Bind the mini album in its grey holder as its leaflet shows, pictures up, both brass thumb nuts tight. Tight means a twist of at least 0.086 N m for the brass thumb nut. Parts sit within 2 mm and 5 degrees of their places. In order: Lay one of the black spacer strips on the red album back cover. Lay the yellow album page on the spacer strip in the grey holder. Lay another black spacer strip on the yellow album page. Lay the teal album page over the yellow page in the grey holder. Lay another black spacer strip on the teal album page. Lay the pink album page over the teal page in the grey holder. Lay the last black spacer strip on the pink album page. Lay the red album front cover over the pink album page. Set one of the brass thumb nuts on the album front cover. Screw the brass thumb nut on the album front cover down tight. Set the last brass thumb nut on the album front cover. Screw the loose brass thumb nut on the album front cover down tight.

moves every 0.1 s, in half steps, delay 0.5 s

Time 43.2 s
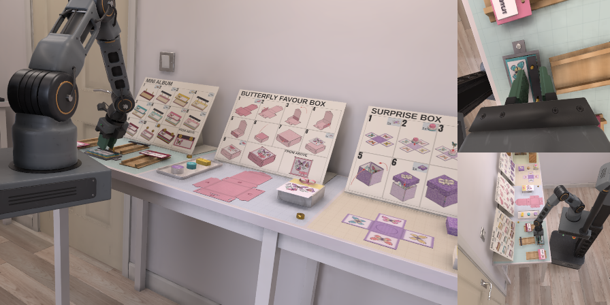C514 R394584574462590523552500585028e404470516

R419492540499496499500
R415500541
R413500540500498500500
R415500539501498499500
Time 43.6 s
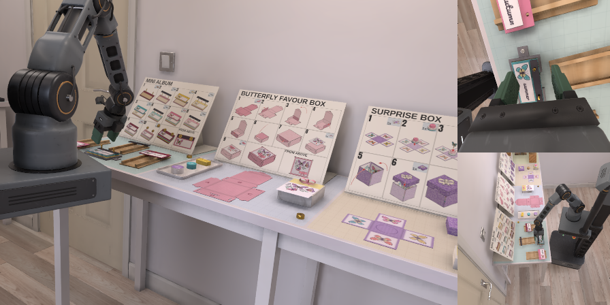C514 R390579576462590523552500586064e403467513

R422500537501496499500
R437506530
R459510521
R479510510
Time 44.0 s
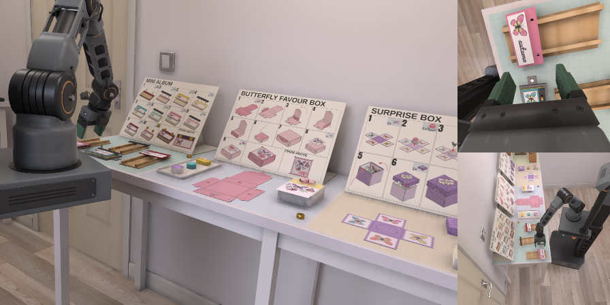C514 R373577584463590521550500587074e395469516

R493508501
R500504500
hold
R501502501
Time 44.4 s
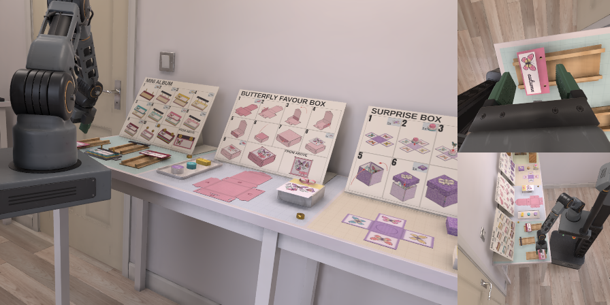C514 R358578591463591521548500588074e387474520

hold
hold
hold
R501516496
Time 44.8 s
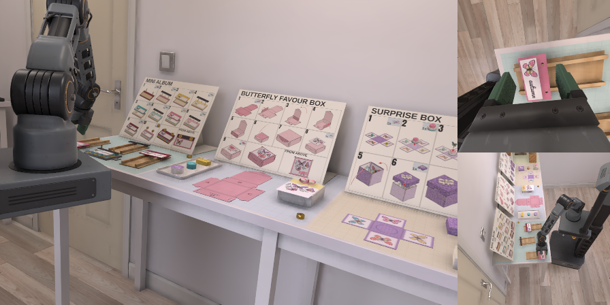C514 R356580591463590521548500588074e385475522

R502532493500498500500
R501534496
R501522499
R500510500
R500506500
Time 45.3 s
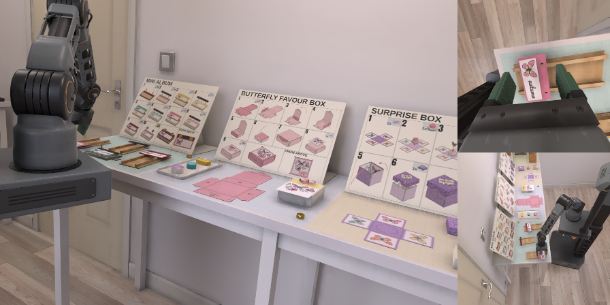C514 R356580592463590521548500588074e385476522

hold
hold
hold
R500500500500500500460
